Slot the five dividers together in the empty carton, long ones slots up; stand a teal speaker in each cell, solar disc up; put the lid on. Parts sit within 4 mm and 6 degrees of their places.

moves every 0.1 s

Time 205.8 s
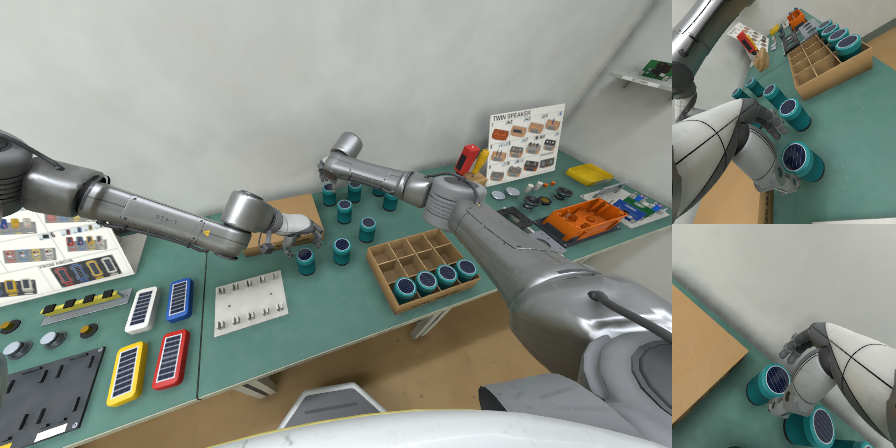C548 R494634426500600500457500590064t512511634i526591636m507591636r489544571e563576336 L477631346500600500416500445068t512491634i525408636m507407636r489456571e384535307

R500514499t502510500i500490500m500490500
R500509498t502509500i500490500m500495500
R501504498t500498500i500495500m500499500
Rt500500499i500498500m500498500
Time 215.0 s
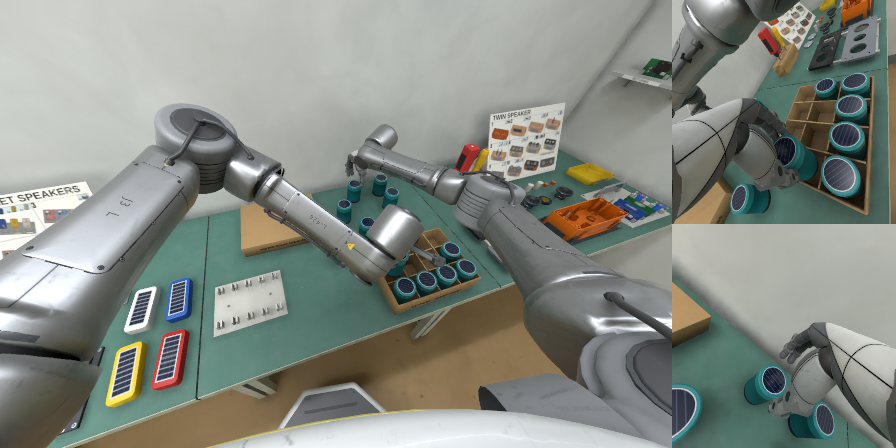C548 R520630432500600500457500590067t512509634i525592636m507593636r489543571e579574334 L542620335500600500455500411050t513484634i526419636m507419636r489453560e447539326

R498505499 L501501499t502481497
R498510498t500503500i500498500m500496500 L501503500t502481497
R499515498t501506500i500494500m500493500e492504500 L500506500t502481497
R499516498t502509500i500491500m500490500 L499510499t502481497
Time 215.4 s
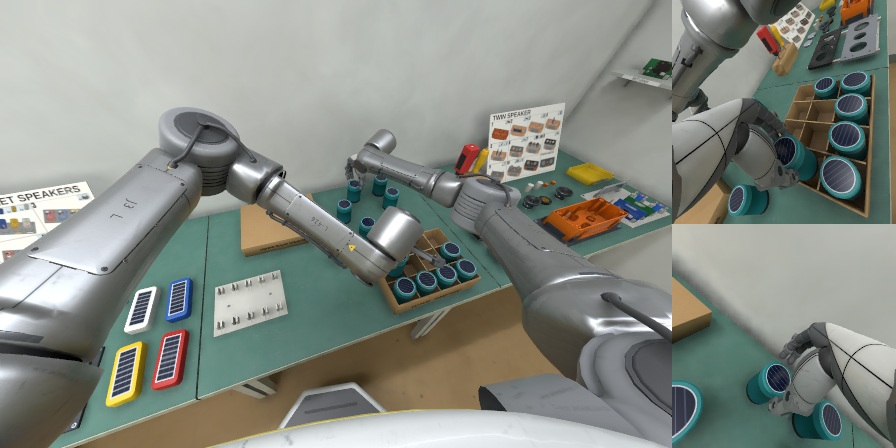C548 R520635432500600500457500590062t512511634i525590636m507589636r489543571e577576334 L543623335500600500455500411050t513484634i526419636m507419636r489453560e448541326

R498511498t502511500i500490500m500489500 L499515498t502481497
R499506498i500495500m500494500 L499520499t502481497
Rt500500499i500499500m500499500 L499523499t502481497e502518499
Rt500507499i500497499m500497498r500501499 L499522499t502481497e502515499
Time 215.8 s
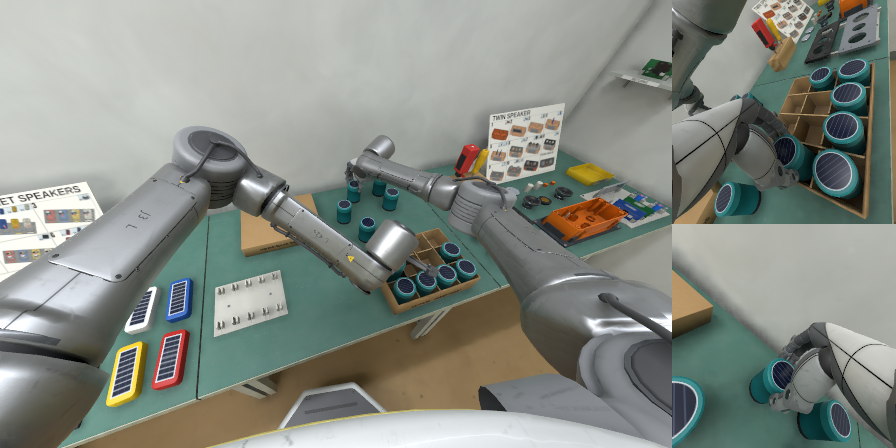C548 R519638432500600500457500590052t513516634i526584636m507584636r489543571e576577333 L543632335500600500455500411050t513484634i526419636m507419636r489453560e449548326

Rt501513498i499493499m500493498r500500497 L500516499t502481497i498509498
R499496498t501518498i499491499m499491498 L499509499t502481497
R499488498t501517498i499492499r500500497 L499505499t502481497
R503476493500499500500t501518498i499491499m500490498r500500497 L499503499t501490499i500505499m500505499
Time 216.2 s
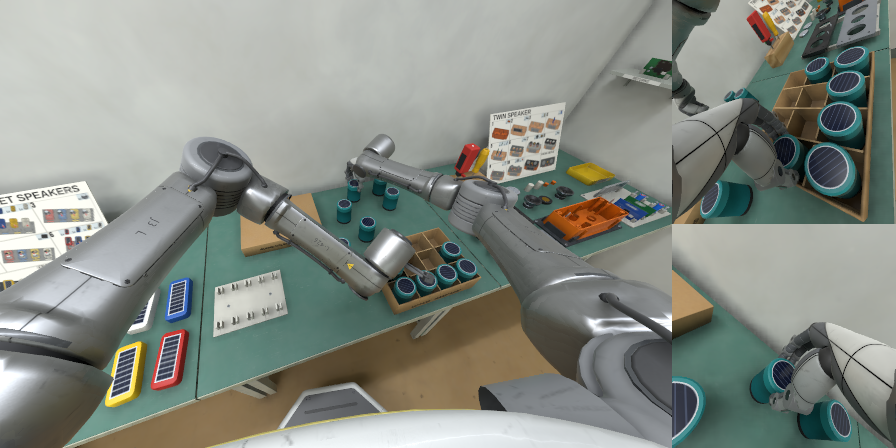C548 R519637431500600500457500590050t513517634i525583636m506583636r489543568e577577333 L543637335500600500455500411050t513484634i525419635m506419636r489453560e449552325

R508463485500497500500t501518497r500500497 Lt500501500i501500500m501500500
R515461474500494500500t501518497r500500497 L500497498m500499500
R522467464500492500500t501518497r500501497 L500491498i500499500m500499500
R526478457499491500500t501518497r500501497e550488481 L498483499t500499500i500499500m500499500
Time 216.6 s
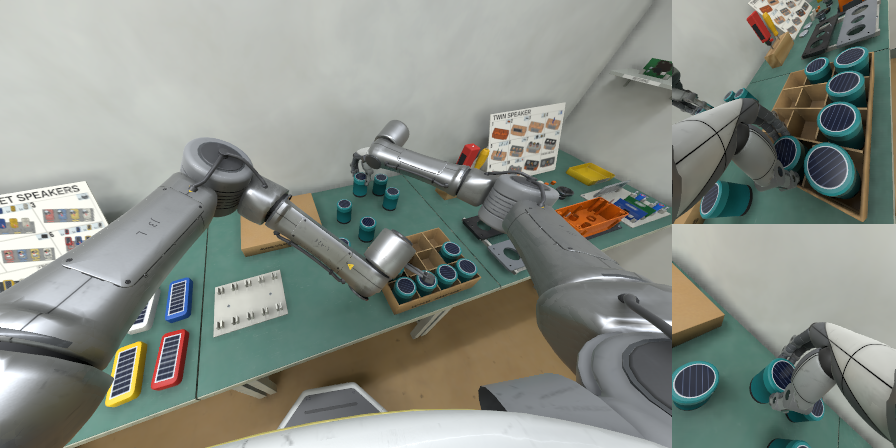C548 R526622422500600501450499587050t513517634i525583636m507583636r489544564e594572329 L543636335500600500455500411053t512487634i526418635m507417636r489453560e449551325

R528485453499490500500t501518497r500501497 L496477500t500501500i500498500m500499500
R528491452498490500500t501518497r500501498 L487477505500499500500t499504500i500495500m500495500
R529495452498490500500t501518497 L474483512500498500500t499507500i500491500m500491500r500502505e477483502
R529497452499489500500t501518497r500502499 L464489519500497500500t499505500i500492500
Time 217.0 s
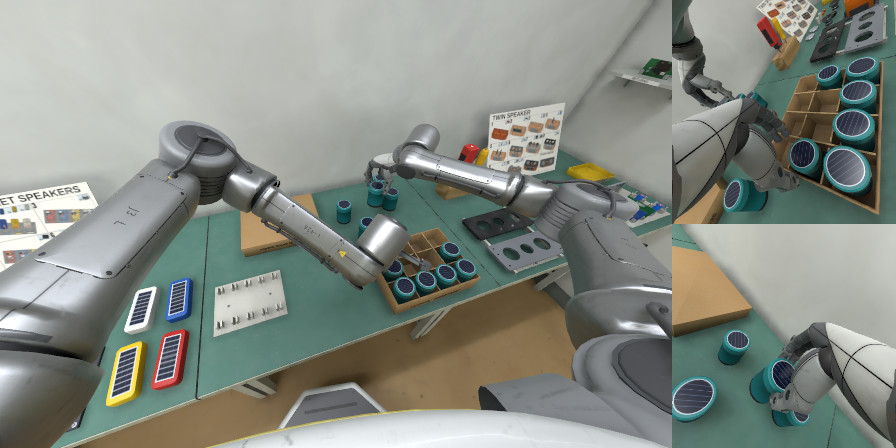C548 R538619402500600501438499579050t513517634i525583636m507583636r489545561e615568318 L537628338500600501456501410061t512490634i526412635m507412636r489453561e442544326

R529499451499489500500t501518497 L457494522500496500500t500501500r500501506
R529499452498489500500t501518497 L455497522499495500500r500501506
R529498452498489500500t501518497 L456499522499495500500r500501505e463494496
R529499452498490500500t501518497 L458502521500496501500r500502504e467496495
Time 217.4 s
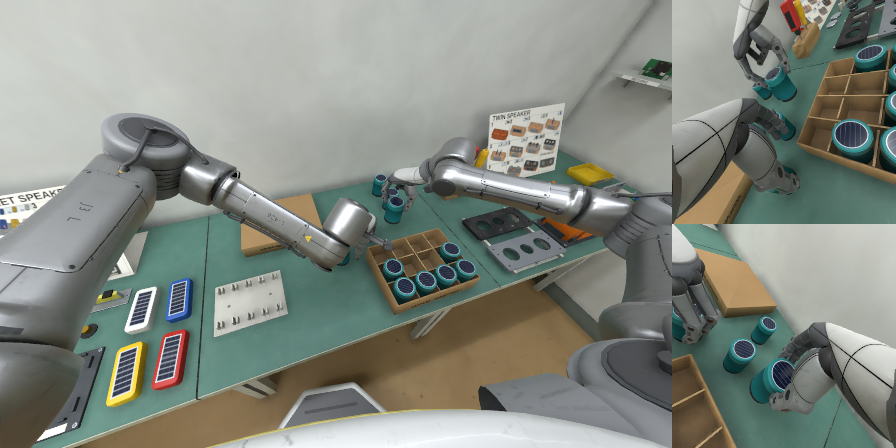C548 R551619381500600501426499568050t513517634i525583636m507583636r489547560e632562302 L518627348501600500462500407067t512491634i526408635m507408636r489456569e425542325

R529499452499490500500t501518497 L461505519501496501500r500501502e470501495
R529500452499490500500t501518497 L469507515500497500500e476504495
R528499454498490500500t501518497 L481508509e487504497
R528500455498490500500t501518497 L490507504500499500500
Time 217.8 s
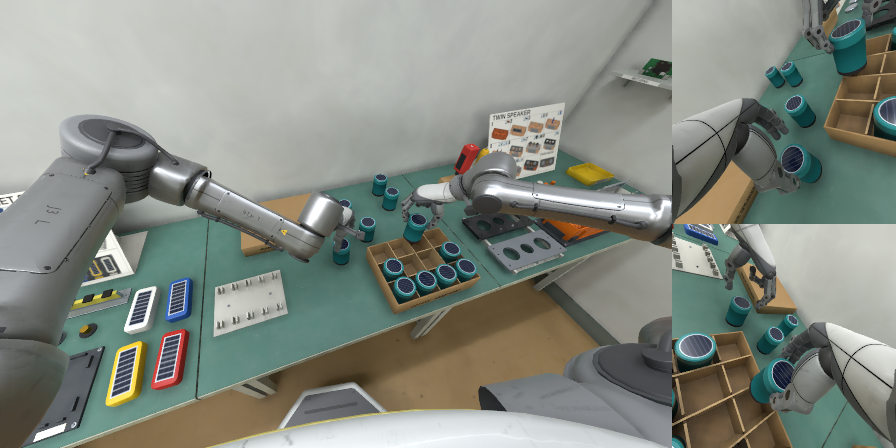C548 R564619361500600501417500556050t513517634i525583636m507583636r489547560e644549285 L506629355500600500466500406067t512491634i526408635m507408636r489457571e415542323

R526501457499491500500t501518497
R522502464499492500500t501518497
R515503475499494500500t501518497
R507503486t501518497
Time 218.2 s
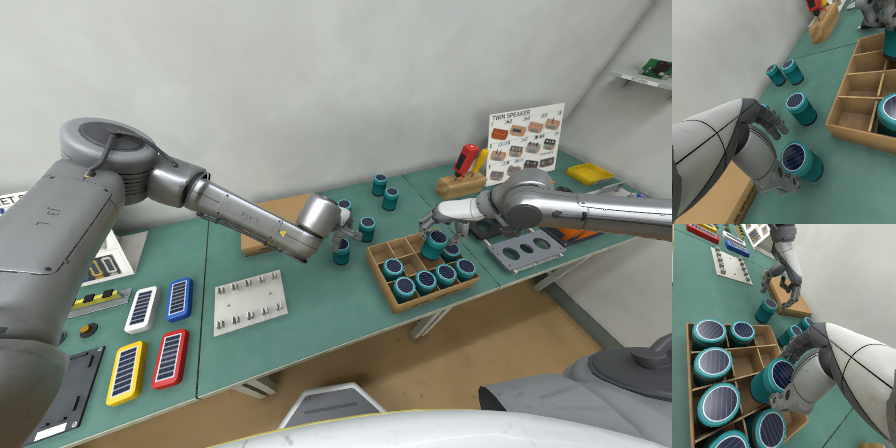C548 R573620347500600501411500546050t513517634i525583636m507583636r489547560e648538274 L505630356500600500466500406067t512491634i526408635m507408636r489457571e414543323

R502501494t501518497
Rt501518497
Rt501518497
Rt501518497
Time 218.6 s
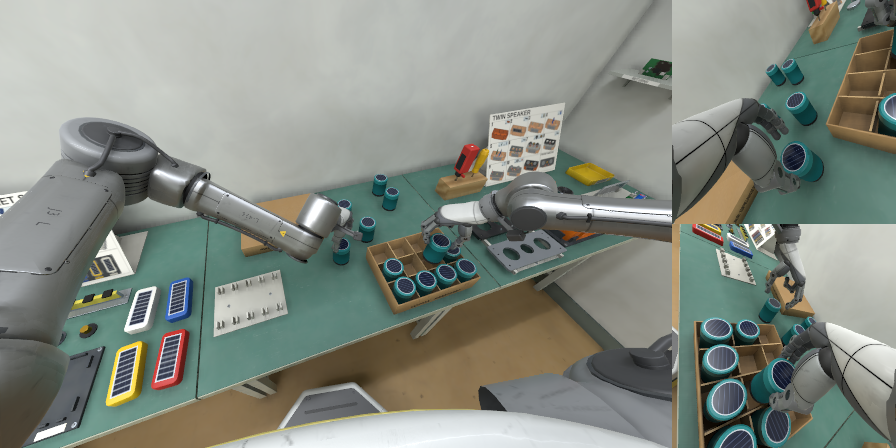C548 R574621346500600500411500546050t513517634i525583636m507583636r489547560e649537273 L505630356500600500467500406067t512491634i526408635m507408636r489457571e414543323

R498500498t501518497 L499501498
R497504498t501518497 L499505499
R497509498t501518497 L499511500t500497500i500504500m500504500
R498514499t501518497 L500516500t501494500i500507500m500507500
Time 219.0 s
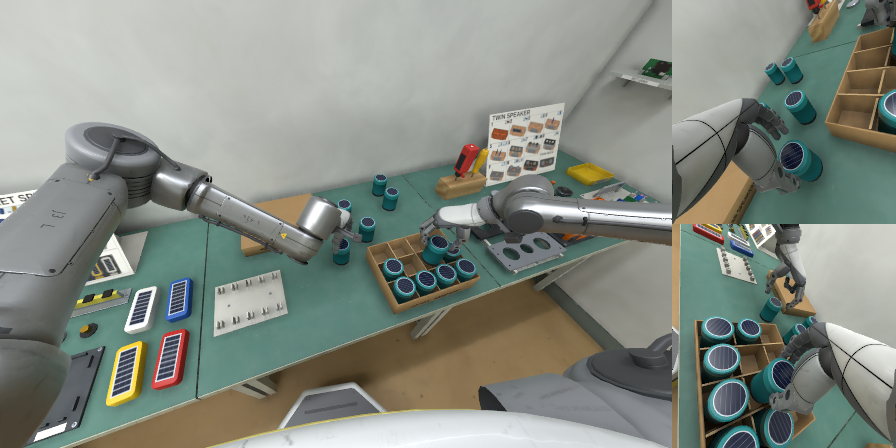C548 R573623345500600500411500546050t513517634i525583636m507583636r489547560e649539274 L505633356500600500467500406066t512491634i526408635m507408636r489457571e415545323

R499519499t501518497 L500516499t502491500i500510500m500510500
R499524499t501518497e499516506 L499512498t502489500i500510500m500506500
R499523498t501518497 L499506499t500501500i500505500m500506500
R499517499t501518497 Lt500500499i500501500m500502499
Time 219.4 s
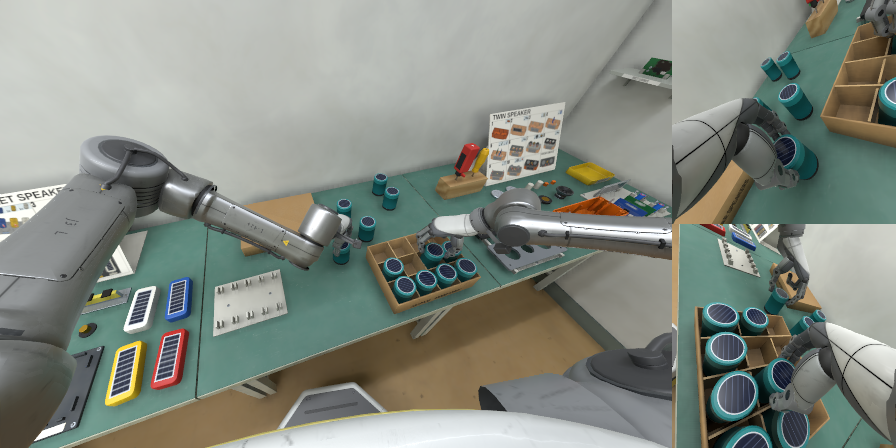C548 R573633345500600500411500546050t513517634i525583636m507583636r489547560e648545276 L505637356500600500466500406052t513485634i526417636m507417636r489457571e415549323

R499510499t501518497 Lt500493499i499503499m500504498r500500499
R500506498t501518497 Lt501484498i499505499m500506498r500500497
R499503498t500509499i500495499m500495499 L499496498t501481498i499507499m500508498
R499501499t500501500i500499500m500499500 L499490498t501482498i499507499r500500497e502490501
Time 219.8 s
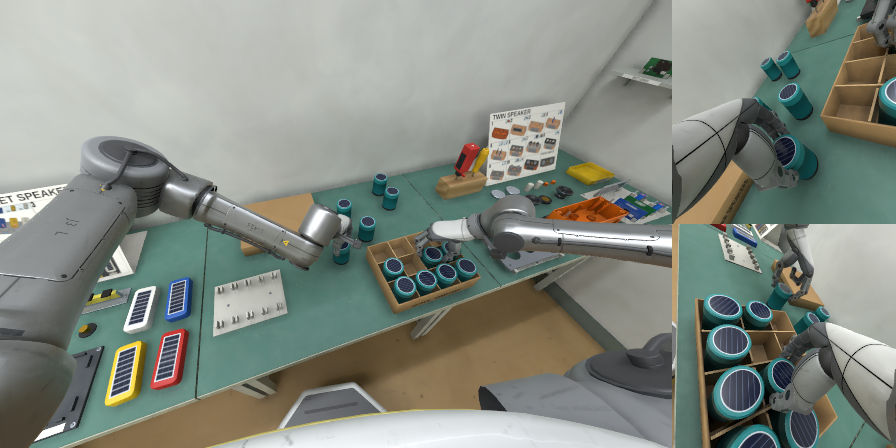C548 R573636345500600500411500546050t513516634i526583636m507583636r489547560e648547276 L505637356500600500467500406050t513484634i526418635m507418635r489457569e415549323

R499497499t500499500i500501500m500501500 L500477499t501482498i499509499m500510498r500500497e503480502
R499491499 L503463498t501482497r500500497e501470501
R499484500i500502500m500501500 L509455496t501482497r500500497e506467501
R498478501t500499500m500501500 L518452493t501482497r500499497e514465502
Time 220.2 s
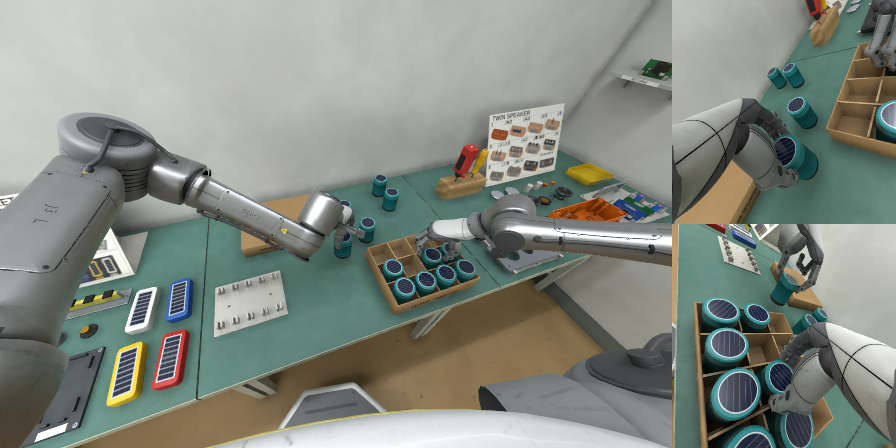C548 R573634346500600500411500546053t513514634i526584636m507584636r489547560e648546276 L507625355500600500467500406050t513484634i526418635m507418635r489457565e416539323

R496480510t499496500i500505500m500505500 L527457490500501500500t501482498r500499497e523469503
R493484525500501500500t499493500i500508500m500509500r500498505 L536466488t501482498r500499497e533475504
R490489538500502500500t499495500r500497507 L543476487500501500500t501482497r500499498e541484505
R489493545500503500500r500497507 L547486486500501501500t501482497e545493505
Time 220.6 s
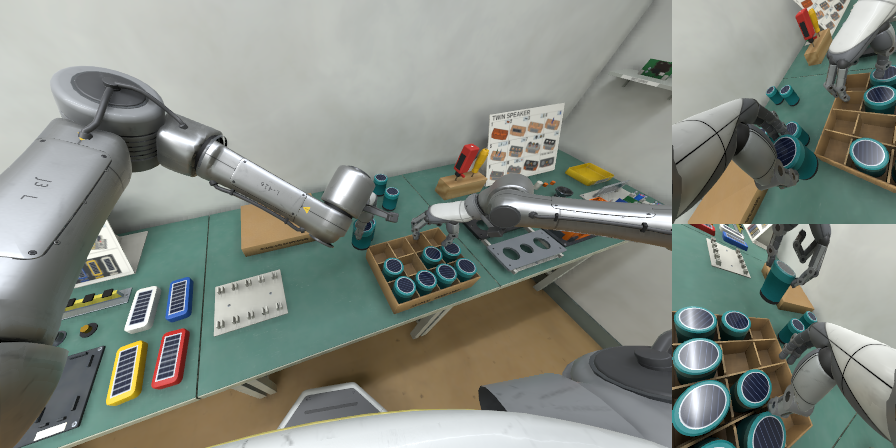C548 R571627356500600500412500547066t512509634i526591636m507592636r489545565e646547282 L522610351500600500466500406050t513484634i526418635m507418635r489455561e429528325

R488495548500503500500r500499506 L548492485500502500500t501482497r500498499e548498503
R487496547 L548497483t501482497e547503501
R487496548501502499500r500500503 L547499483501501499500t501482497e547506499
R487497548501503499500t500501500 L545500484501501500500t501482497e545507497
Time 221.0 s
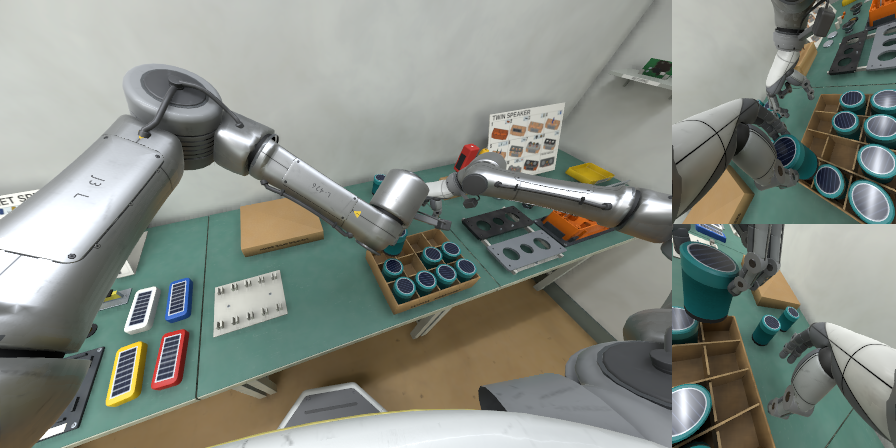C548 R565626377500600499413500550068t512508634i526593636m507593636r489543571e637556296 L543609344500600500464500407049t513484634i526418635m507418635r489453560e449528325

R487499548501503500500 L539502487t501482497e538508496
R488500547501503500500 L529505490501501499500t501482497e529509496
R488500547502503499500 L518511493t501482497
R487500546502503499500 L507518496t501482497
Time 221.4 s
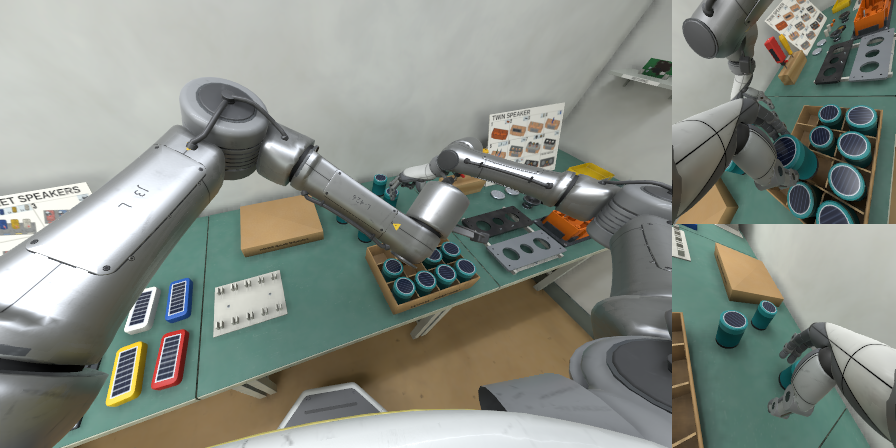C548 R560626399499600499415500553068t512509634i526593636m507593636r489543571e624563311 L557612340500600500463500407049t513484634i526418635m507418635r489453560e462532323

R488502544501503499500 L500521498t501482497
R489504542 L498518499t501482497
R492505533502502499500 L499512499t501482497
R495506520 Lt501482497
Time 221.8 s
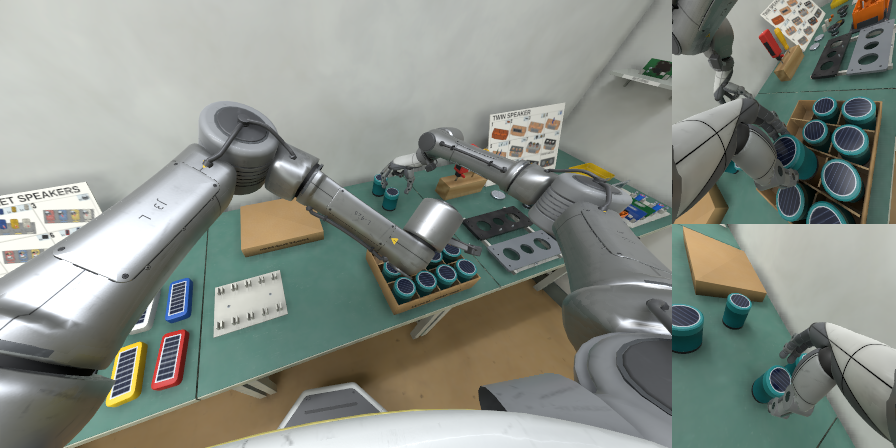C548 R556628416499600499417500556067t512509634i526593636m507593636r489543571e608566323 L557621340500600500463500407049t513484634i526418635m507418635r489453560e464538323

R498505509 Lt501482497
R500502502 Lt501482497
Lt501482497m499509498
Lt501482497
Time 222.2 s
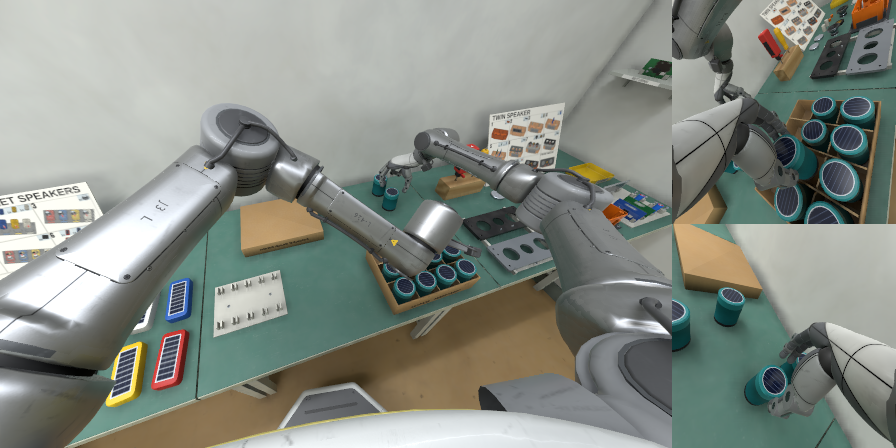C548 R555630419500600500417500556067t512509634i526593636m507593636r489543571e605567325 L558621340500600501463501407049t513484634i526418635m507418635r489453560e464539323

Lt501482497
R499501498 L499499500t501482497m500509498
R499505498 L500501500t500482497
R498510498t501503500i500498500m500496500 L501503500t500482497
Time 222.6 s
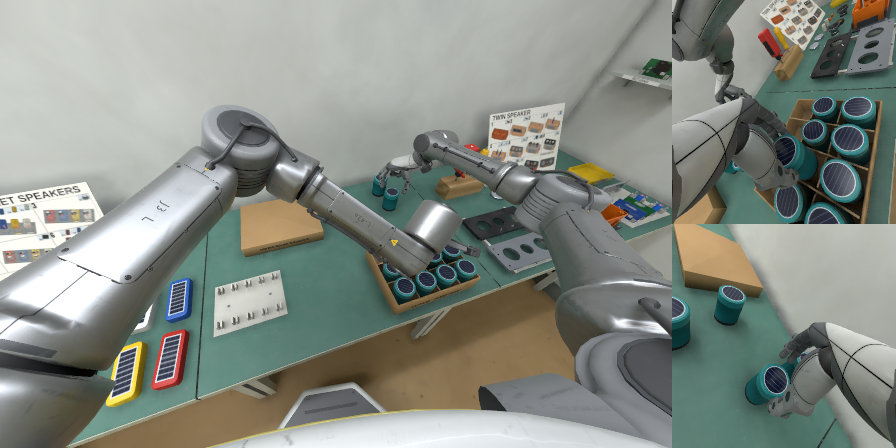C548 R555632419500600500417500556067t512509634i526592636m507593636r489543571e605568325 L558622340500600501463501407050t513484634i526418635m506418635r489453560e464539323

R498515498t501506500i500494500m500493500 L500505500t500482497
R499516498t502509500i500491500m500490500 L499510499500500500500t500482497e503506500
R499512498t502511500i500489499m500489499 L499515499t500482497e504510499
R499506498t501504500i500495500m500494500 L499520499t500482497e505516499
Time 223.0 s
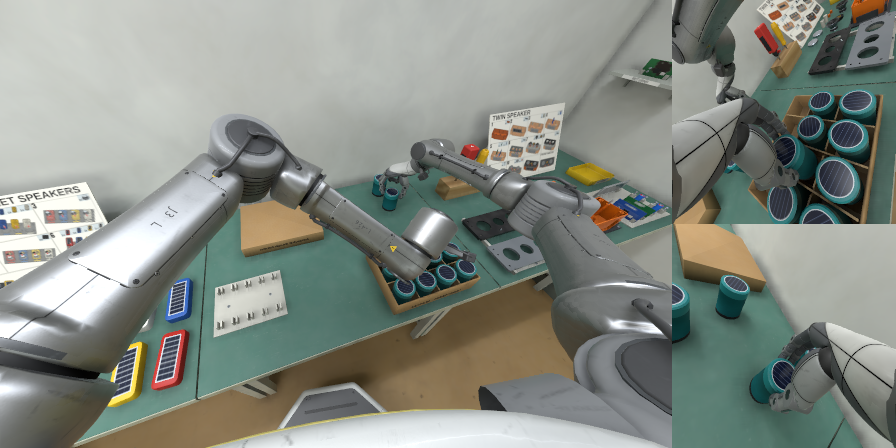C548 R555638419500600500417500556051t513516634i526583635m507584636r489543571e603572325 L558628340500600500463500407049t513484634i526418635m506418635r489453560e465542323

Rt500499500i500499500m500499500 L499524498t500482497e503518498
Rt500506499i499498500m499497499r500500499 L499522499t500482497e502520499
Rt501513498i499494499m499493498r500500497e497501503 L499516499t500482497e499521499
R500495498t501519498i499492499m499491498 L499510499t500482497e498519499
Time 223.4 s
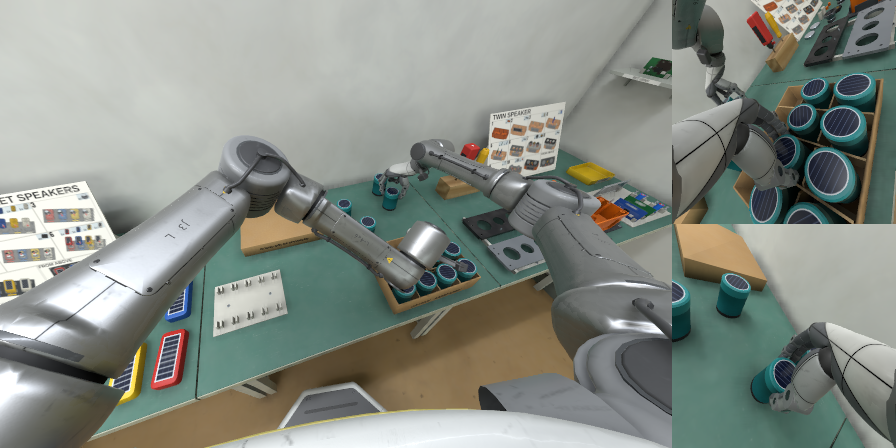C548 R555639419500600500417500556050t513517634i525583635m506584635r489543569e603572324 L558636340500600500463500407050t513484634i526418635m506418635r489453560e466550322

R499487499t501517498m500491498r500500497 L499503499t500482497e497514499
R500477494t501518498i499491499m500490498r500500497 L499503497t500491499i500505499m500505499e497515499
R504465488t501517497r500500497 L499501498t500501500i500501500m500501500e497513499
R511461479500499500500t501518497r500500497 L499497498i500499500m500499500e496514499
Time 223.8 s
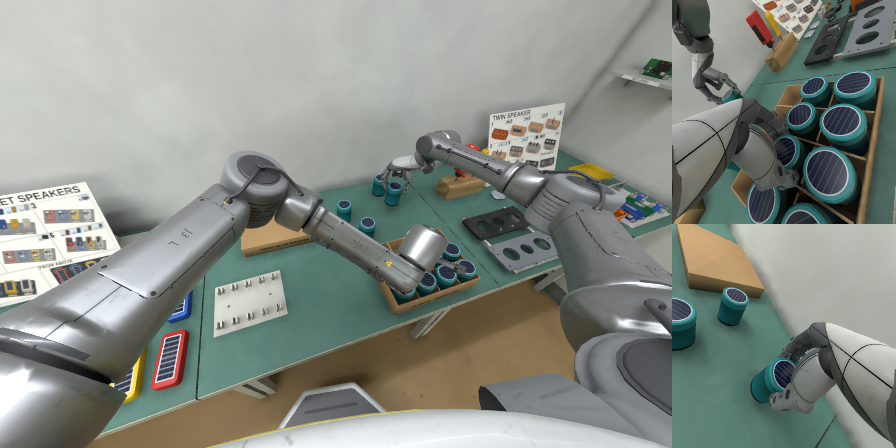C548 R557628416500600501417500556050t513517634i525582636m507583636r489543566e608567323 L558638340500600500463500407052t513485634i526418635m507417636r489453560e464556322

R517466467499498500500t501518497r500501497 L499491498e495508500
R521475459499497500500t501518497r500501497 L498484500t500499500i500499500m500499500
R523483455500496501500t501518497r500501497 L497479502t500501500i500498500m500499500
R524491454499497501500t500518497 L490479510t499504500i500495500m500495500
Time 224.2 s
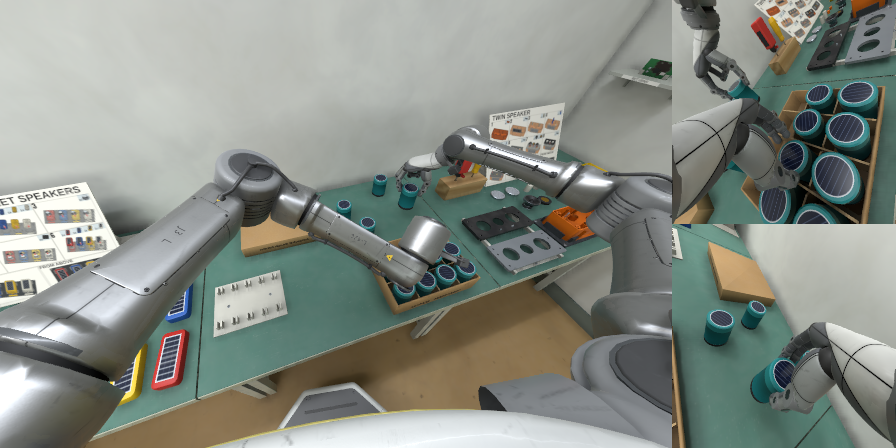C548 R566619399500600501415499552049t513517634i525582636m507583636r489544562e625560311 L557631341500600501463501407054t513486634i526416636m507416636r489453560e461555323

R525495453499497500500t500518497r500501498 L480484522500501500500t499507500i500491500m500491500r500502505
R524498453499496500500t500518497 L472489532500502500500t499505500r500503507
R523499454499496500500t500518497r500502499 L468492537t500502500r500503507e472489505
R523500455499497500500t500518497 L466495539500501500500r500501506e473489504
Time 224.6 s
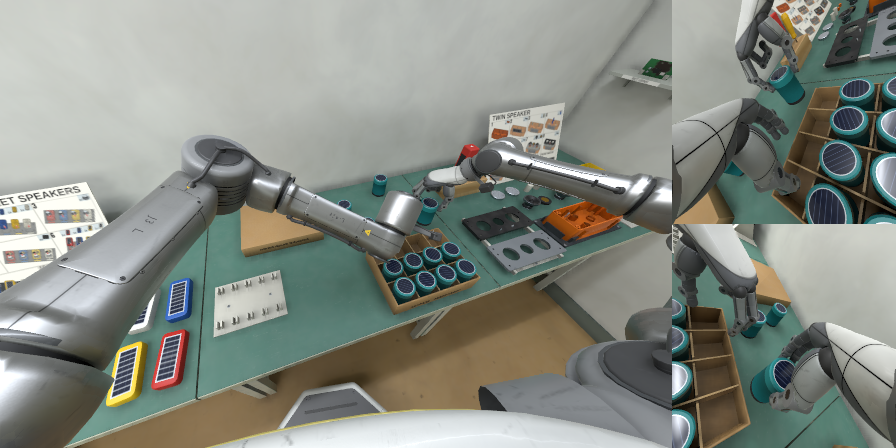C548 R577619379501600501412500548049t513517634i525582636m507583636r489546560e639553294 L545627356500600501461500408068t512491634i526408636m507408636r489457568e450550325

R522500458499497501500t500518497e518479470 L466496539500502500500
R518502466t500518497 L466497539r500500503
R512503477499498500500t500518497 L466498539500501500500
R506503486t500518497 L466500539500502499500
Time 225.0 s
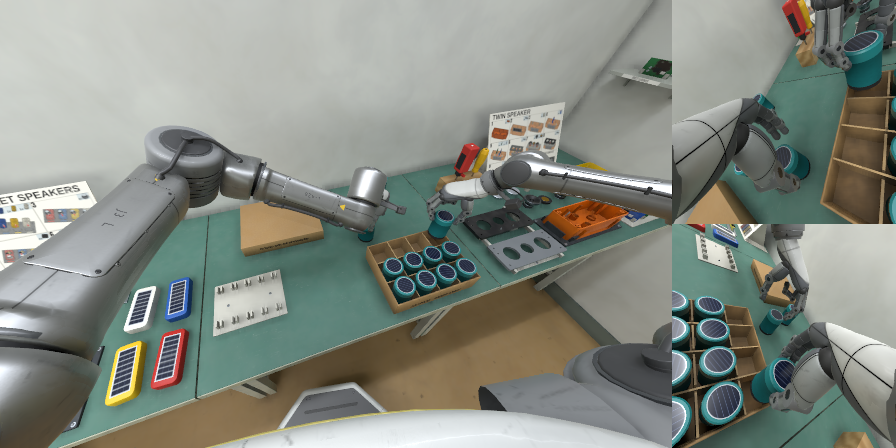C548 R584620367500600501411500545049t513517634i525582636m507583636r489547560e645544283 L531625374500600500458500409068t512491634i526408636m507407636r489457571e439547326

Rt500518497 L466500539e482498499
Rt500518497 L467500538500501500500e488497499
Rt500518497 L468500537500501500500e492497499
Rt499518497 L469501535501501500500
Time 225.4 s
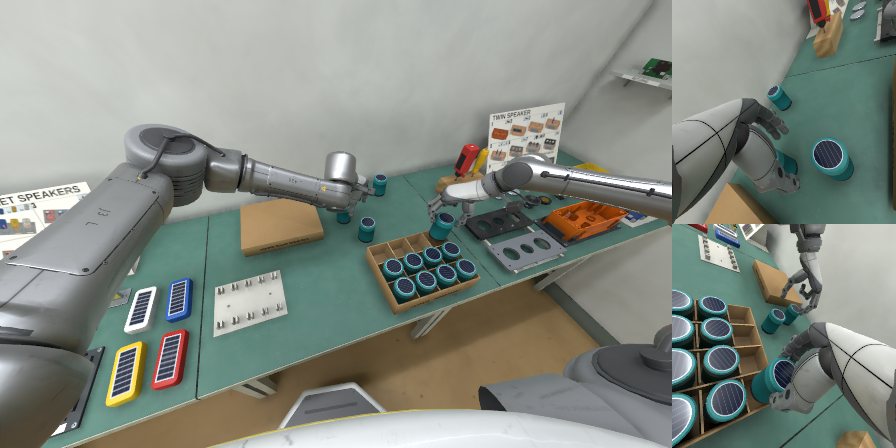C548 R584621366500600500411500545049t513517634i525582636m507583636r489547560e646544282 L517627391500600499456499410068t512491634i526408636m507407636r489457571e432547326

Rt499518497 L471503533501502500500
Rt499518497 L476506526
Rt499518497 L484507517
Rt499518497 L492505507
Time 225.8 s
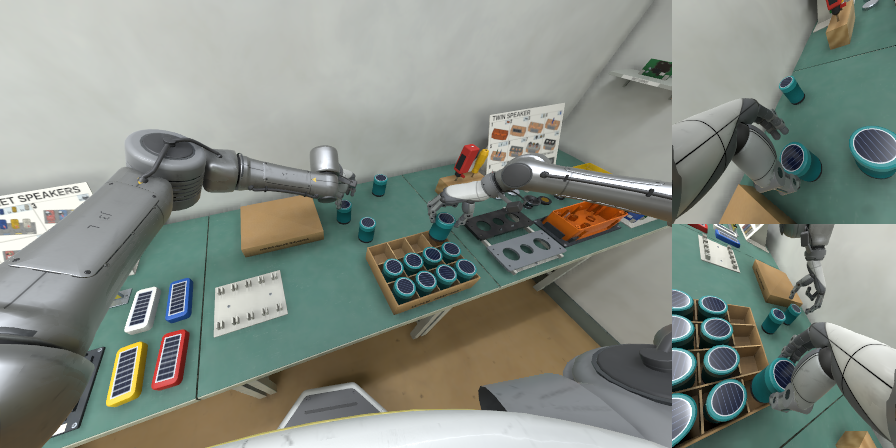C548 R584621366500600500411500545049t513517634i525582636m507583636r489547560e646544282 L508630401500600499455499411068t512491634i526408636m507407636r489457571e431548325

Rt499518497 L497501501
Rt499518497
Rt499518497
Rt499518497 L499499499
